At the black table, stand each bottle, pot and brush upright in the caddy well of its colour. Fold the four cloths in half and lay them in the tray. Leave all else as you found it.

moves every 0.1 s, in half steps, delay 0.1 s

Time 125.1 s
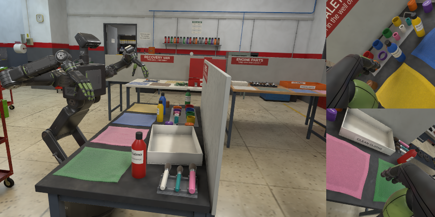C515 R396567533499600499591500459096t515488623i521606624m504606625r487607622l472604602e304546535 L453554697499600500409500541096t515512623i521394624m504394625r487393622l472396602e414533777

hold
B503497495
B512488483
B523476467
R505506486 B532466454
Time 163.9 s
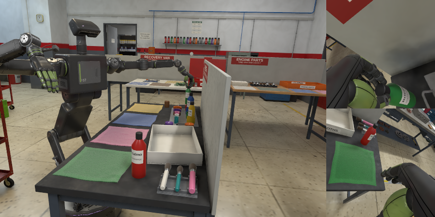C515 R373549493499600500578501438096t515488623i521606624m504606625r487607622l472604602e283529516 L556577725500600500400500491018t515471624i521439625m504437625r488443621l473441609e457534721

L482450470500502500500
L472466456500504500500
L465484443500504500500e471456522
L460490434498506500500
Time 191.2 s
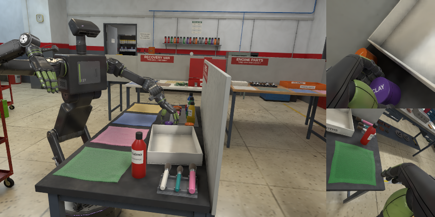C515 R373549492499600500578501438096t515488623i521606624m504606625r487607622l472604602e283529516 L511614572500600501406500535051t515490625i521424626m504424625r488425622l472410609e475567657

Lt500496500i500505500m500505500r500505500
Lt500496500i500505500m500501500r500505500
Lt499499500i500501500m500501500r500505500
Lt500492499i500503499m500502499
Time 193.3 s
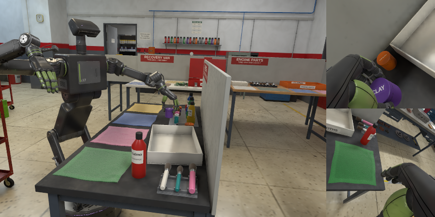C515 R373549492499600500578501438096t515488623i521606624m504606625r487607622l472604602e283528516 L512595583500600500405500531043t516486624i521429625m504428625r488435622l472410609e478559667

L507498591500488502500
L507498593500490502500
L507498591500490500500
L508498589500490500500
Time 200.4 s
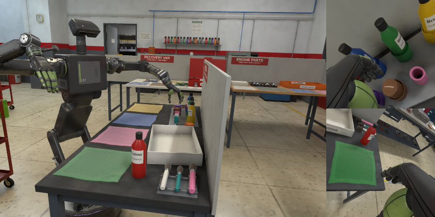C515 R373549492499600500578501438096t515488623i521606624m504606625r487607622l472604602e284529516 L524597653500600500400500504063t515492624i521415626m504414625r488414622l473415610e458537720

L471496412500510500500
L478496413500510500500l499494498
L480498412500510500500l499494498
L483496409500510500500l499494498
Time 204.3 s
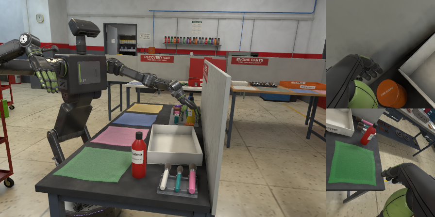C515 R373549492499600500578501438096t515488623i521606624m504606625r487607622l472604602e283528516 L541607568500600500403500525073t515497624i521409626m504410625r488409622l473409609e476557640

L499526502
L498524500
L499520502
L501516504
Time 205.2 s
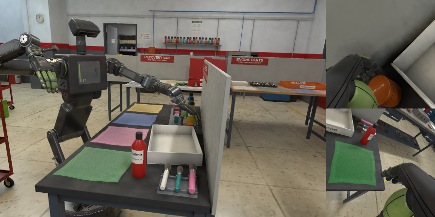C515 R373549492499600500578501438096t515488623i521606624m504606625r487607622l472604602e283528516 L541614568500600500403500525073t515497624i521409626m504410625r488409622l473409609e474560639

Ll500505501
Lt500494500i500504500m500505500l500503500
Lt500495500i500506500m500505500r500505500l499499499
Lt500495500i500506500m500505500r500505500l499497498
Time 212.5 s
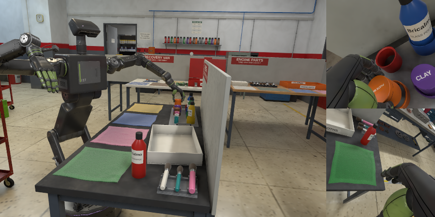C515 R373549492499600500578501438096t515488623i521606624m504606625r487607622l472604602e283528516 L533604697500600500400500494049t515485624i521422625m504420625r488426622l472410609e447524728

L500512500
L498518499
L498518499
L500518498
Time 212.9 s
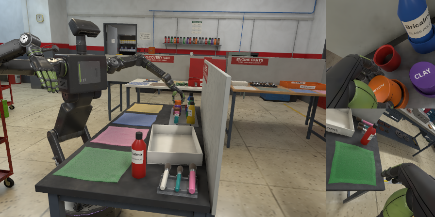C515 R373549492499600500578501438096t515488623i521606624m504606625r487607622l472604602e283528516 L533607696500600500400500494049t516485624i521422625m504421625r488426622l472410609e447524728

L499520502
L499524504
L502516501
L500506502
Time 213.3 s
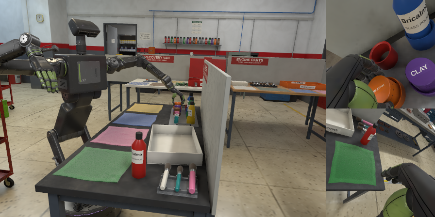C515 R373549492499600500578501438096t515488623i521606624m504606625r487607622l472604602e283529516 L533611696500600500400500494049t515485624i521423625m504421625r488427622l472410609e449526727

L498502500
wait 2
Lt500486498i500506499m500505499
Lt500495500i500502500m500502500
Lt500501500i500499500m500499500r500499500l500499500
Lt500503500i500497500m500497500r500496500l500497499
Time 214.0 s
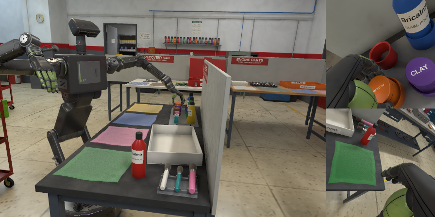C515 R373549492499600500578500438096t515488623i521606624m504606625r487607622l472604602e283528516 L533611696500600500400500494050t516486624i521422625m504421625r488427622l472410609e449526727

Lt500505500i500495500m500495500r500494500l500495498
Lt499509500i500490500m500490500r500487500l500493497
Lm500493500r500488500l500497499
Lt499504500i500495500m500496500l500501500
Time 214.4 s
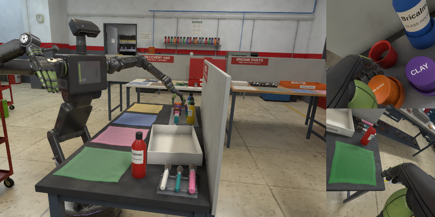C515 R373549492499600500578501438096t515488623i521606624m504606625r487607622l472604602e283529516 L533612697500600500400500494064t515493625i521414625m504413625r488417622l473406607e449527727

Lt500501500l500504502
hold
hold
L498486500
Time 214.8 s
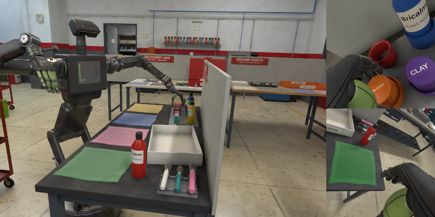C515 R373549492499600500578500438096t515488623i521606624m504606625r487607622l472604602e283529516 L533612697500600500400500494069t515495625i521411625m504411625r488412622l473409608e449527727

L498470500
L496454501
L495444497
L489438488500502500500
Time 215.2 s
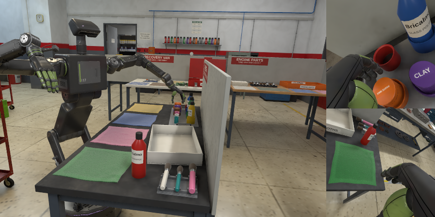C515 R373549492499600500578501438096t515488623i521606624m504606625r487607622l472604602e283529516 L533605697500600500400500494069t515495625i521411625m504411625r488412622l473409609e447524728

L480438478500506500500t500496500i500505500m500505500r500504500l500505501
L466444455500512500500l500506501
L454452433500516500500t500496500i500505500m500505500r500505500
L447458423500518500500t500496500i500504500m500504500r500504500l500502500
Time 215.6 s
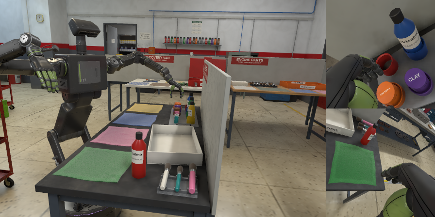C515 R373549493499600500578500438096t515488623i521606624m504606625r487607622l472604602e283529516 L528593689501600500400501500062t515492625i521416625m504415625r488415622l473415610e443519730

L446462419500520502500t500496500e493500504
L448466416500520502500m500501500e500508502
L451468414500520500500m500501500e510514498
L457472412500518500500t500496500i500503500m500502500
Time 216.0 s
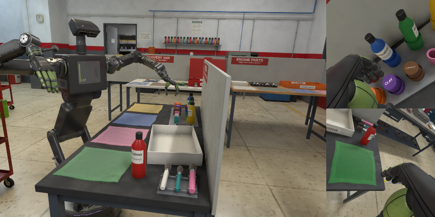C515 R373549492499600500578500438096t515488623i521606624m504606625r487607622l472604602e283529516 L517585672500600500401500514055t515488625i521419625m504418625r488418622l473416610e441518730

L462476409500518502500t500499500i499500500m500501500
L467478405500518500500
L473482404500518500500i500499500m500499500
L478486400498516500500t500501500
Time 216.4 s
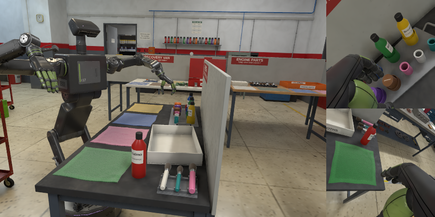C515 R373549492499600500578500438096t515488623i521606624m504606625r487607622l472604602e283528516 L509580651501600500404500527052t515487625i521419625m504419625r488418622l473416610e448525727

L482488399498516500500
L482488399500516500500
L482488399500516500500
L482490399500516500500
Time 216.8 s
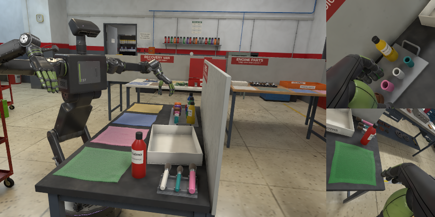C515 R373549492499600500578501438096t515488623i521606624m504606625r487607622l472604602e283528516 L505577626500600500408500540053t515487625i521419625m504419625r488418622l473416610e466544710

L482490397500516500500
L482488397500516500500e545532402
L482488399500516498500
R499498502 L482488399500516498500
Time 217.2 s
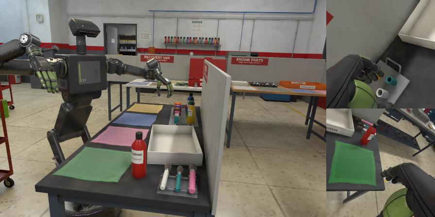C515 R373549492499600500578501438096t515488623i521606624m504606625r487607622l472604602e283529516 L502576606500600500413499549053t515487625i521419625m504419625r488418622l473416610e474551694

L482488399498516500500
L480488400498514500500
L482488399500514498500
L482490399500516498500
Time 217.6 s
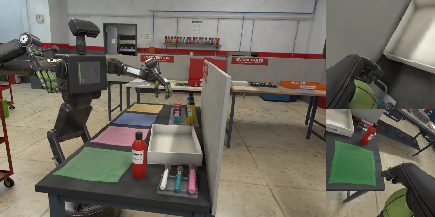C515 R373549492499600500578501438096t515488623i521606624m504606625r487607622l472604602e284529516 L498574581500600501420499560053t515487625i521419625m504419625r488418622l473416610e480554667

L483488401498516500500
L481488402498516500500
L483488401498516499500
L484490407500514498500e487478417
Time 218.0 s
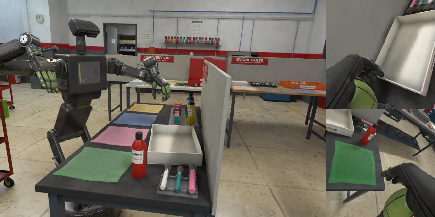C515 R373549492499600500578501438096t515488623i521606624m504606625r487607622l472604602e283529516 L495572561499600501427499568053t515487625i521419625m504419625r488418622l473416610e479553652

L486488413498514499500
L486488423498512500500
L486492431498510500500
L489492441498510499500
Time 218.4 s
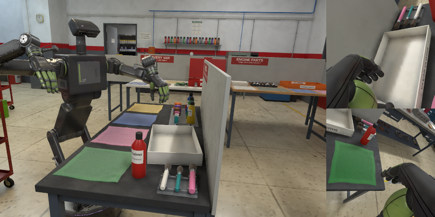C515 R373549492499600500578501438096t515488623i521606624m504606625r487607622l472604602e283529516 L491570540499600501435499576053t515487625i521419625m504419625r488418622l473416610e475548631

L491492449498508499500
L494494460500506500500
L494494469500506500500
L496494478
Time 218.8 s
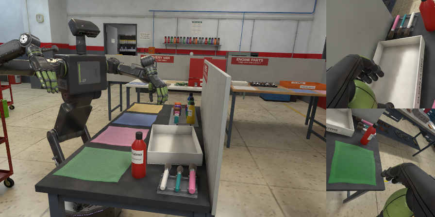C515 R373549492499600500578501438096t515488623i521606624m504606625r487607622l472604602e283529516 L490569530500600501439499579053t515487625i521419625m504419625r488418622l473416610e471545623

L497496486498502499500
L499496494
hold
hold
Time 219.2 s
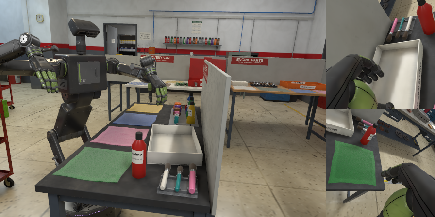C515 R373549492499600500578501438096t515488623i521606624m504606625r487607622l472604602e283529516 L490569528500600500440500580053t515487625i521419625m504419625r488418622l473416610e470545621

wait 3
L500498506
hold
L500498506
hold
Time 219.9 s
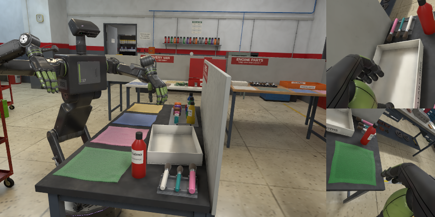C515 R373549492499600500578501438096t515488623i521606624m504606625r487607622l472604602e283529516 L490569528500600500440500580053t515487625i521419625m504419625r488418622l473416610e470545621

hold
hold
B502496500
B507488500
B512479500
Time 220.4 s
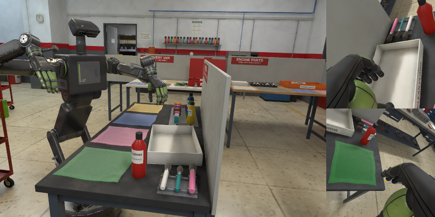C515 R373549492499600500578500438096t515488623i521606624m504606625r487607622l472604602e283529516 L490569528500600500440500580053t515487625i521419625m504419625r488418622l473416610e470545621

B517470500
B522462500
B526455500
B529450500
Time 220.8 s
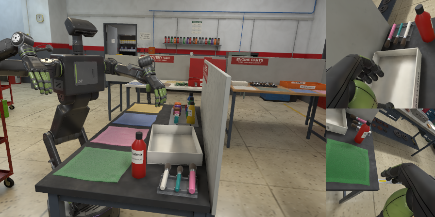C515 R371549479499600499578500438096t515488623i521606624m504606625r487607622l472604602e281529502 L488569515500600500440500580053t515487625i521419625m504419625r488418622l473416610e468545607

B531447501
B532445501
B533443500
B532444500
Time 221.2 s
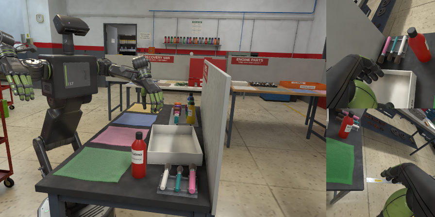C515 R367549452499600500578501438096t515488623i521606624m504606625r487607622l472604602e278529476 L484569488500600500440500580053t515487625i521419625m504419625r488418622l473416610e464545581

B531446500
B529450500
B526455500
B522462500
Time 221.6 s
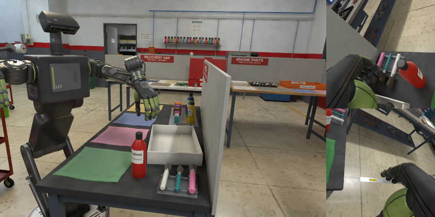C515 R363550425499600500578501438096t515488623i521606624m504606625r487607622l472604602e274529449 L480569461500600500440500580053t515487625i521419625m504419625r488418622l473416610e460545555

B517470500
B513478500
B507487500
hold
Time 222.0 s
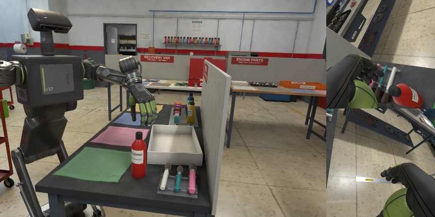C515 R361550409499600500578501438096t515488623i521606624m504606625r487607622l472604602e271529433 L477569446500600500440500580053t515487625i521419625m504419625r488418622l473416610e458545539

hold
hold
hold
hold
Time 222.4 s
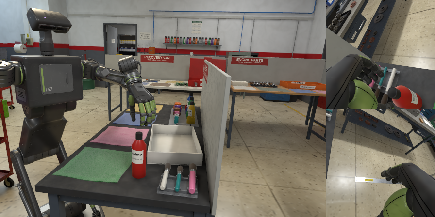C515 R360549409499600499578500438096t515488623i521606624m504606625r487607622l472604602e271529432 L477569446500600500440500580053t515487625i521419625m504419625r488418622l473416610e458545538

L499500496
hold
hold
hold
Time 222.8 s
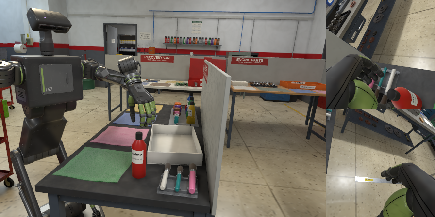C515 R360550408499600500578501438096t515488623i521606624m504606625r487607622l472604602e271529432 L477569444500600500440500580053t515487625i521419625m504419625r488418622l473416610e457545537

hold
L499506504
L500516502
L501524504
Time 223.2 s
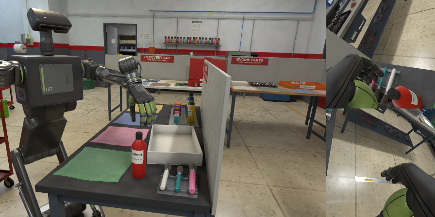C515 R360549408499600500578500438096t515488623i521606624m504606625r487607622l472604602e271529432 L477570445500600500440500580053t515487625i521419625m504419625r488418622l473416610e457545538

L501526506
L501526506
L501524506
L499526504
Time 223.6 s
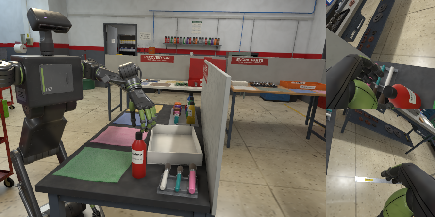C515 R360549408499600500578501438096t515488623i521606624m504606625r487607622l472604602e271529432 L478575445500600500440500580053t515487625i521419625m504419625r488418622l473416610e457549539

L499524502
L499518502
L501512504
L501506504
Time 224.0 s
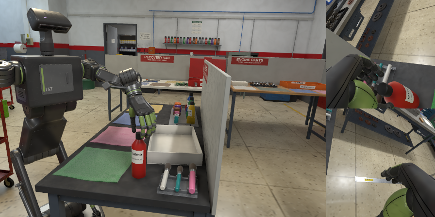C515 R360549408499600500578501438096t515488623i521606624m504606625r487607622l472604602e271529432 L478581445500600500440500580053t515487625i521419625m504419625r488418622l473416610e457552539

hold
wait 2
Lt500495500i500505500m500505500r500505500l500503500
hold
Li500505500m500505500r500505500l500503500
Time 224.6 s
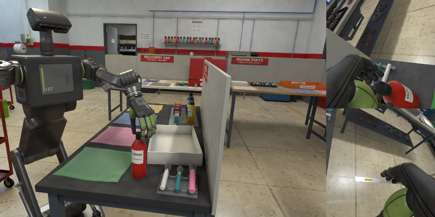C515 R360549408499600500578501438096t515488623i521606624m504606625r487607622l472604602e271529432 L478582445500600500440500580052t515487625i521420625m504419625r488419622l473416610e457552540

Lt500496500i500505500m500505500r500505500l500503500
Lt500496500i500505500m500505500r500505500
Lt500496500i500505500m500505500r500505500l500503500
Lt500496500i500505500m500505500r500506500l500503500
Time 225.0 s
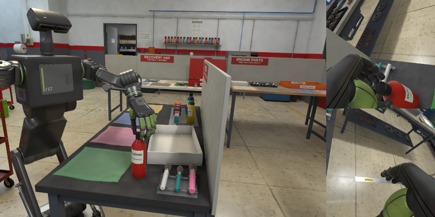C515 R360549408499600500578501438096t515488623i521606624m504606625r487607622l472604602e271529432 L478582445500600500440500580039t515481625i521427625m504426625r488426622l473421610e457552540

Lt500496500i500505500m500505500r500506500
Lt500496500i500505500m500505500r500506500l500503500
Lt499495500i500505500m500505500r500506500l500503500
Lt499495500i500505500m500505500r500506500l500503500
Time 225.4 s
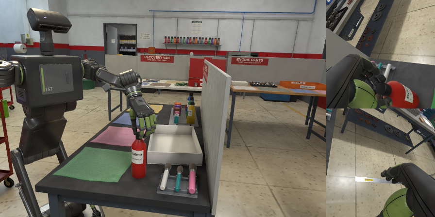C515 R360549408499600500578501438096t515488623i521606624m504606625r487607622l472604602e271529432 L478582445500600500440500580029t516476625i521433625m504432625r488433622l473424610e457552540

Lt500495500i500501500m500505500r500506500l500504500
Lt500495500m500505500r500506500
Lt500500499m500506500r500506500l500504500
Lt501491497i500507498m500503498r500503500l500513500
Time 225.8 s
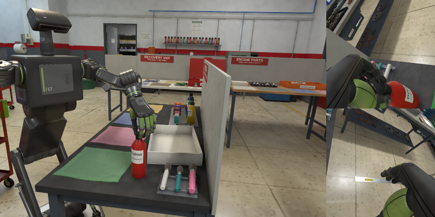C515 R360549408499600500578501438096t515488623i521606624m504606625r487607622l472604602e271529432 L478582445500600500440500580021t515472625i521435626m504437626r488440622l473428610e457552540

Lt502482494i499512497m501504497
Lt501483496i499509498
Lt501483495i499509497
Lt501483495i500511497m500506498
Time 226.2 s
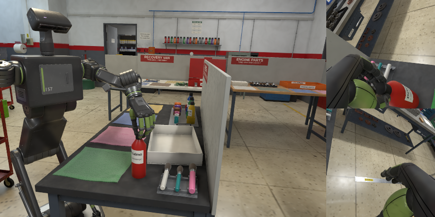C515 R360549408499600500578501438096t515488623i521606624m504606625r487607622l472604602e271529432 L478582445500600500440500580019t515470624i521436626m504437625r488443622l472440610e457552540

hold
hold
L499488502
L499476502
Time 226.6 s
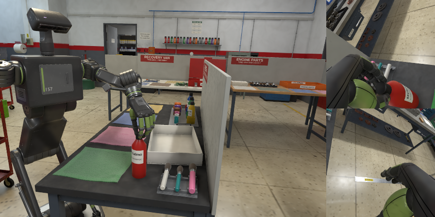C515 R360549408499600500578501438096t515488623i521606624m504606625r487607622l472604602e271529432 L478582445500600500440500580018t515470624i522436626m504437625r488443622l472441610e457552540

L499460502t502481494i499512496m500507497
L497450505t502479493i498513496
L496444509t503477492i498515495m501508497
L496444516
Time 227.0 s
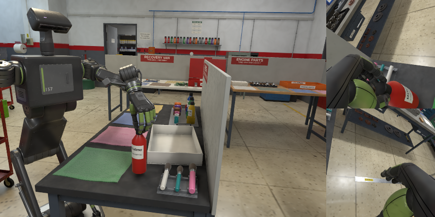C515 R360549408499600500578501438096t515488623i521606624m504606625r487607622l472604602e271529432 L477574446500600500440500580018t515470624i521436626m503437625r488443622l472441610e458548539

L497448519t503476491i499516494m501509496r500501500l500501500
L496456524
L496462524
L495468522
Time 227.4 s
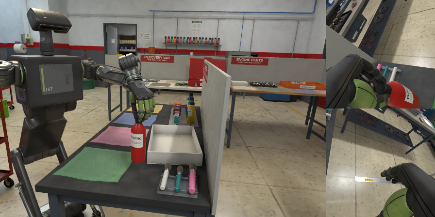C515 R360549408499600500578501438096t515488623i521606624m504606625r487607622l472604602e271529432 L477566449500600500440500580018t515470624i520436626m504438625r488444622l472442610e459545540

L496474516
R499498502 L497482513e503490505
L498488509e503490503
Le500496502
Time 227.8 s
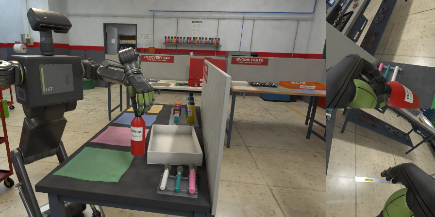C515 R360549408499600500578501438096t515488623i521606624m504606625r487607622l472604602e271529432 L476561452500600500440500580018t515469624i520436625m504438625r488444622l472442610e460543542

hold
hold
hold
B497505500
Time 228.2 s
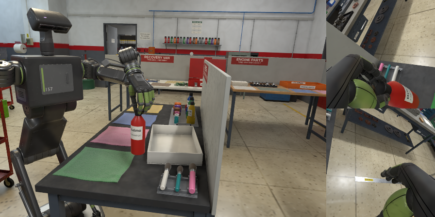C515 R360549408499600500578501438096t515488623i521606624m504606625r487607622l472604602e271529432 L476560452500600500440500580018t515469624i520436625m504438625r488444622l472442610e460543542

B491515500
B485526500
B480535500
B475543500
